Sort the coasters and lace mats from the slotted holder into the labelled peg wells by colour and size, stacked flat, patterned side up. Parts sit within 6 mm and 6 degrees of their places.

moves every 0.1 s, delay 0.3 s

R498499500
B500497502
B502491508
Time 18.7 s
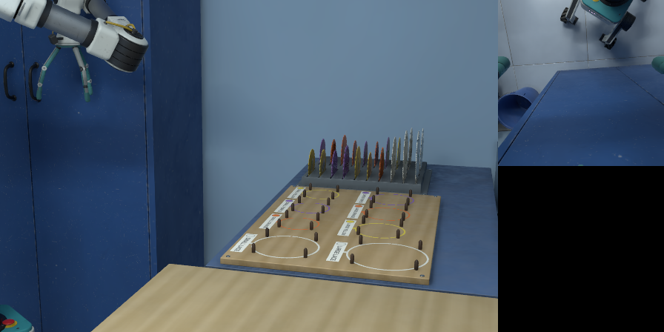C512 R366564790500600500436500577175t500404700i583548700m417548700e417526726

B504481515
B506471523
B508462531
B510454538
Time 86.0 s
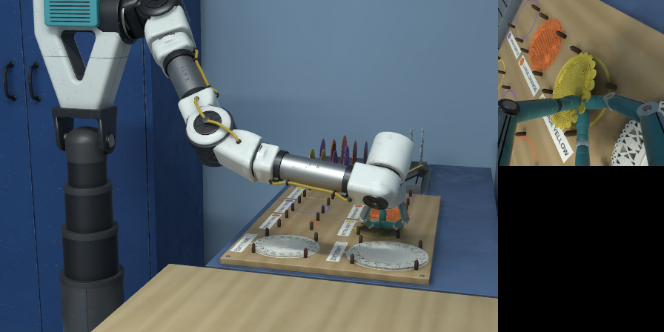C512 R573616633511566574490575435001t500494699i505505699m496505699e480562611

Rt500495500i505502500m494502500
Rt500494500i507502500m493502500
Rm494501501
Rt500499500m498500500
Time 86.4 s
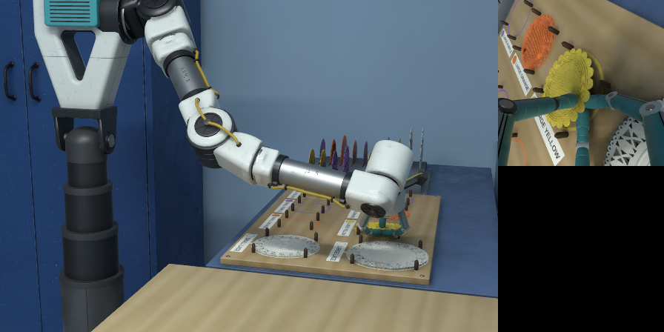C512 R573619634511567574490575434006t500490699i506506699m493506699e480563612

hold
R499498503
hold
Rm500500501
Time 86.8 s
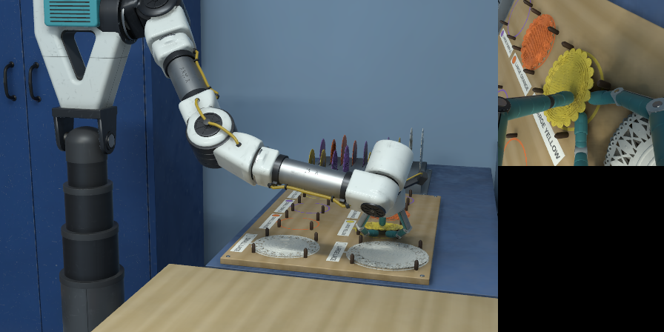C512 R573619634511567574490574434018t500484699i513508699m487508699e480563612

hold
hold
R498498494
R497497486
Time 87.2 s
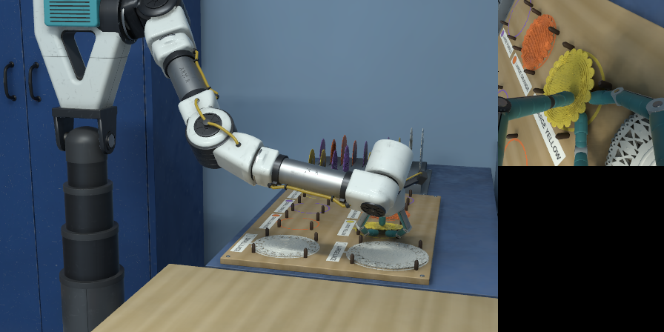C512 R573619634511567574490574434018t500485699i513508699m487508699e480563612

R496494480
R497491482
R500486498500501501500
R503482518501503503500
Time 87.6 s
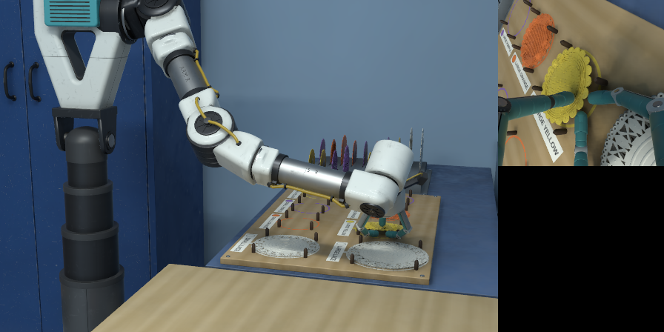C512 R572619631511567574490574434018t500485699i513508699m487508700e480562611

R505478538502507507500e499510508
R505476550503511512500e498514511
R504476556504514515500e498516513
R503478558505516517500e498516513
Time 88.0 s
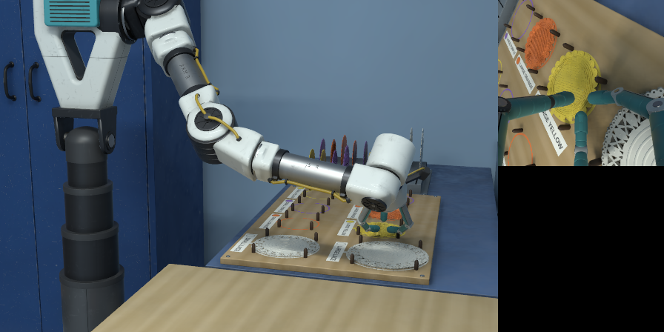C512 R573615631511567574487575435018t500485699i513508699m487508700e480560610

R501481558505517517500e498517515
R499483558505517517500
R498485559505516517500
R496487559506516518500
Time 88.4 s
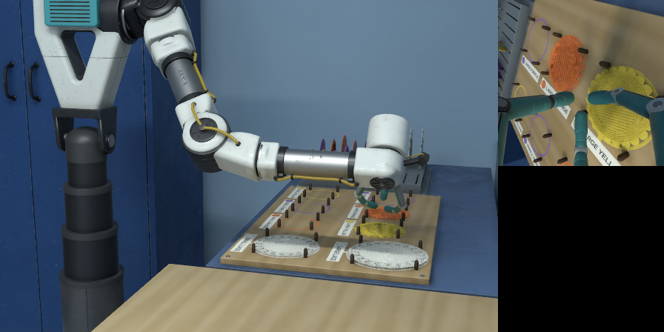C512 R574607649512565575464573442018t500485699i513508699m487508700e477566613

R495488559506516518500e500517519
R495489559506517518500e500518520
R494490560505517517500e501517521
R493492559505517517500e501516521
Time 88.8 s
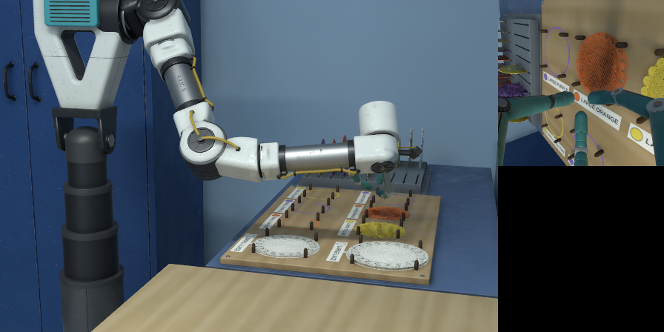C512 R574603669513564576440566455018t500485699i513508699m487508700e475571617

R493493559505516517500e502515522
R492494559505516518500e503515523
R492494560506516518500
R491495560505517518500
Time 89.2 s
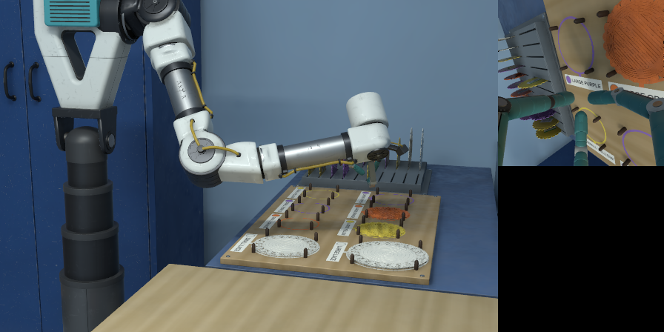C512 R572600689516563576420554473018t500485699i513508699m487508700e474577624

R491496559505517517500
R490496559505517517500e504514528
R490498559505516517500e504515531
R490498559505516517500e505515533
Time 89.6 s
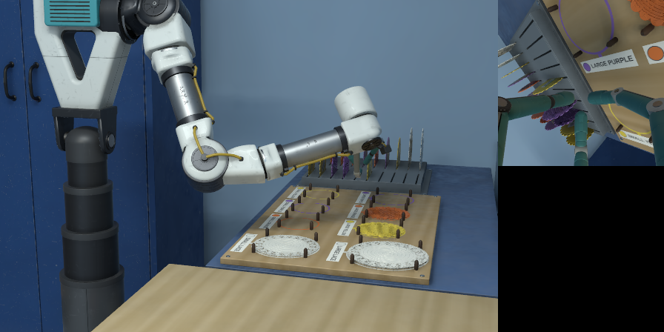C512 R570598709517562577407536492018t500485699i513508699m487508700e475582631

R490500560505516517500e505514534
R490501559505516517500e505513536
R491502556504513514500e505512535
R493504550503509510500
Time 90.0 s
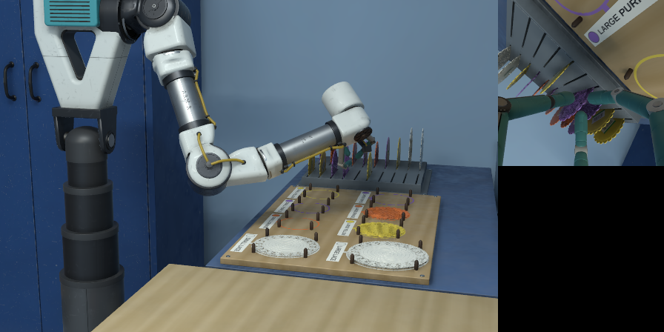C512 R567598729520561577402517512018t500485699i513508699m487508700e475587641

R496506538
R499507526501502502500
R500505513
hold
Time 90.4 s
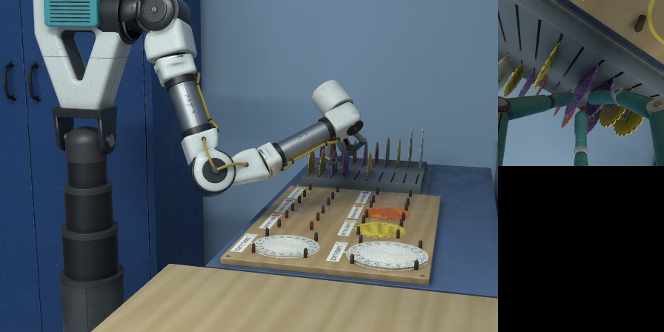C512 R565599748522561576404501527018t500485699i513508699m487508700e476591652

hold
hold
hold
hold
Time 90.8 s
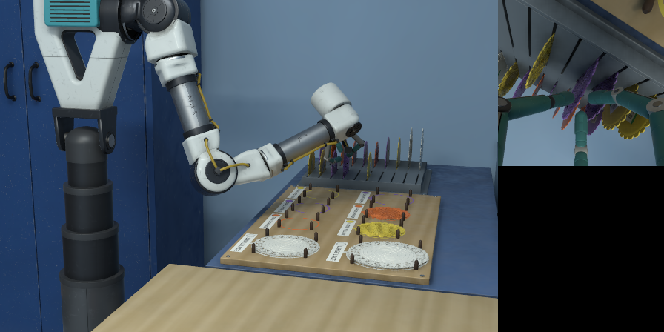C512 R565601753522561576404500528018t500485699i513508699m487508700e477592656

R499499498
hold
R499499498
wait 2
R500502505t500504501i497498501m505497500
R501506510
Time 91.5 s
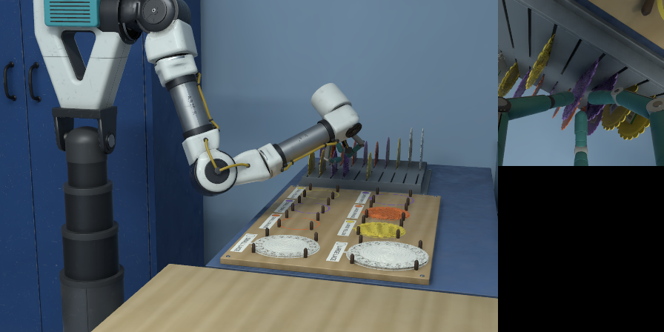C512 R565601752522561576404500528018t500485699i513508699m487508700e477592656

R502507511t500505500i496498500m505497499
R501506509t500506500i495497500m505497500
Rt500506500i495497500m505497500
R500500502t500501500i496497500m500499500
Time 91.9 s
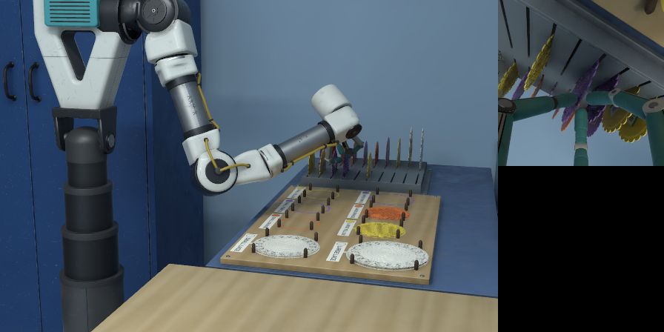C512 R565603754522561576404500528010t500488700i511507700m491505700e477592657

Ri495496499m499500499
Rt500507498i495496498m506495498
Rt500512496i491494495m512493495
R499498499t500514495i488492494m515491494
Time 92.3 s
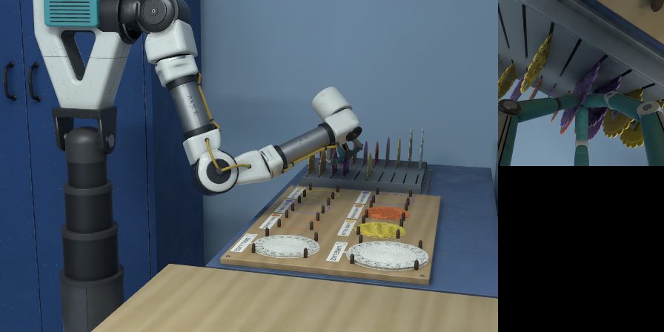C512 R566604756522561576404500528003t500491700i506504700m494504700e477593658

R498494497i487491494
R497487494t500512496
R495473488i488492494
R493462483t500511496e508494491
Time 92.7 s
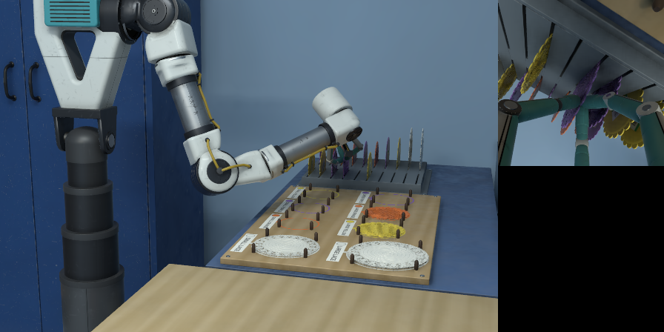C512 R566604756522561576404500528000t500493700i505504699m496504699e477593659

R494468485
R496481491
R498494497
hold
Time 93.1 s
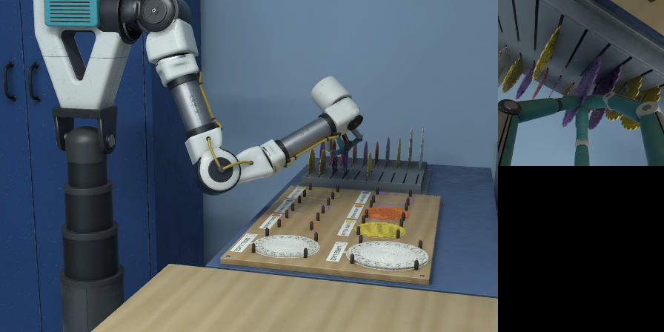C512 R565596752522561576404500528000t500493700i505504699m496504699e479592656

hold
R501493491499499497500t500513495i486491493m515490493
R504489483497496494500t500516494i483489491m518488491
R507487474495493489500i482489491m519488491
R509488471493489486500
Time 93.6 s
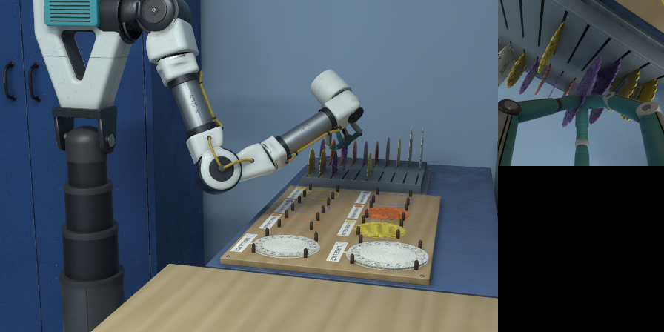C512 R564593750522561576404500528000t500493700i504504699m496504699e480591655

R510491469491487483500t500516493
R511492469491486482500
R512494469491487481500
R512495469491487481500
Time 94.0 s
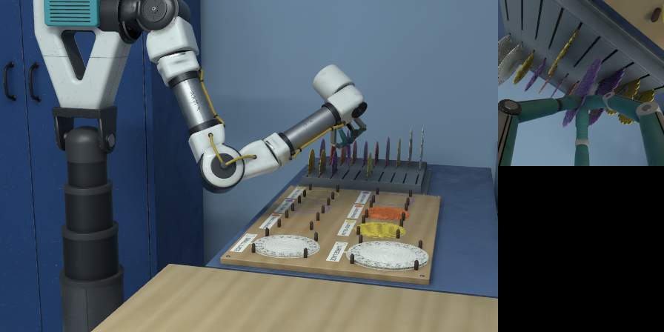C512 R567590743523562575403511521000t500493700i504504699m496504699e482588649

R512496469490487481500
R512497469490487481500e503488481
R513499470490487481500
R513500470491486482500
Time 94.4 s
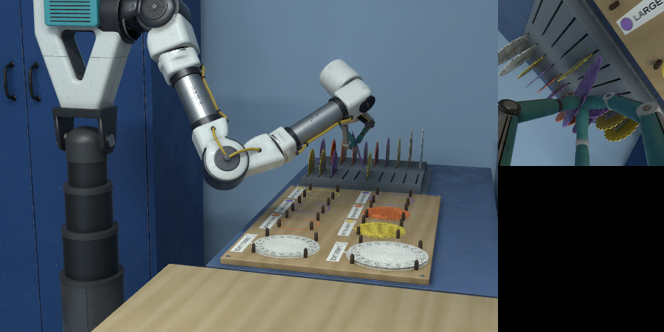C512 R571588733525565572406533503000t500494699i504504699m496504699e484583640

R513502470491486482500
R513504470491487482500
R512506471491487481500
R512508471490487481500
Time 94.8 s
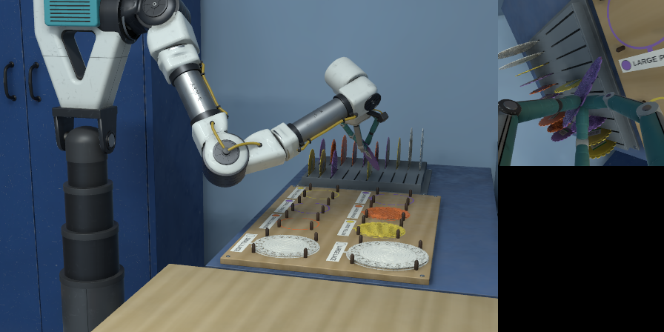C512 R576588722528567568416552484000t500494699i504504699m496504699e485579634

R512511472490487481500
R511515474490487481500
R510520478491487481500e490502496
R509526482491487482500e489505500
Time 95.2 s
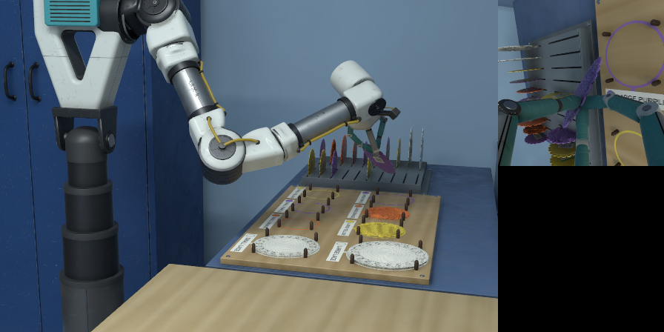C512 R581590712532568566433566465000t500494699i504504699m496504699e483576628

R507537489493490486500e488510506
R505547495495493490500
R502550500
R501544502t500512496i487491494m514490494
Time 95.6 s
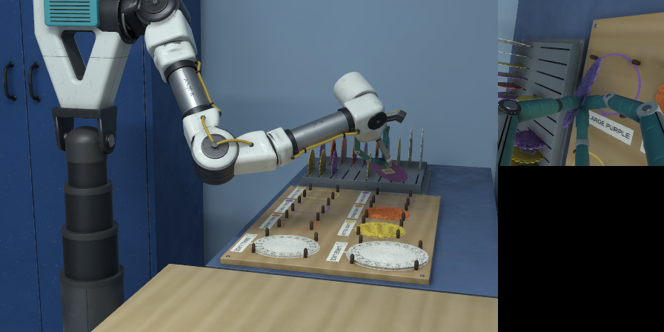C512 R585597703537567564455573449000t500494699i504504699m496504699e479576625

R500534503t500504499i495497498m505497498
R500523502t500499500i500499500m500499500
R500512502t500498500i501499499m499499499
R500505501t500498500i501499499m498499499
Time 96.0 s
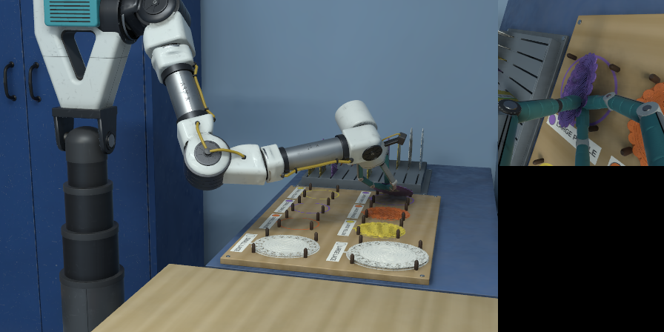C512 R587613702538567564465574443000t500494699i504505699m496505700e475580628

Rt500498500i502500499m498500499
Rt500495500i505501500m494502500
Rt500493500i508502500m492502500
Rt500494500m493502500
